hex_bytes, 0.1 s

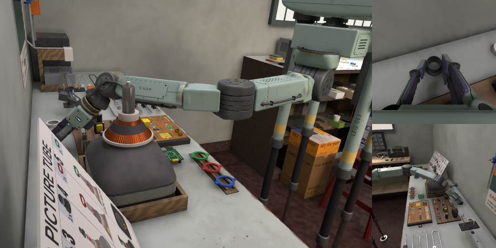R -372 408 801, -70 71 -8, -12 0 99, 35. Base. Camera 1209, 3 38 93, 100 -8 0

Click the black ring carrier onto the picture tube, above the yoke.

86F7F87838148007ECCB1800800800
